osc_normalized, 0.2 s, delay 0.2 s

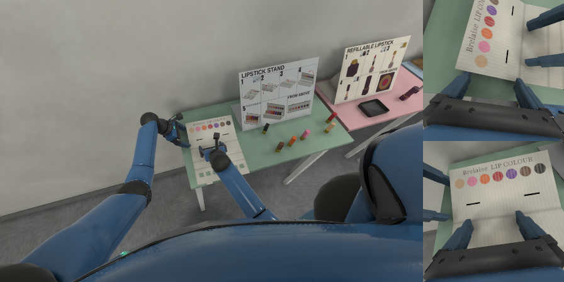R 515 -118 20, 74 1 -68, 1 -100 0, 94. L 597 -7 27, 3 -58 -82, -100 1 -4, 94. Base. Camera 92 -15 797, 50 -13 -86, -24 -97 0

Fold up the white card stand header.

[0.000, 0.000, 0.000, 0.000, 0.000, 0.000, -1.00, -0.144, -0.015, 0.019, -0.249, -0.063, -0.034, -1.00, 0.000, 0.000, -0.001]
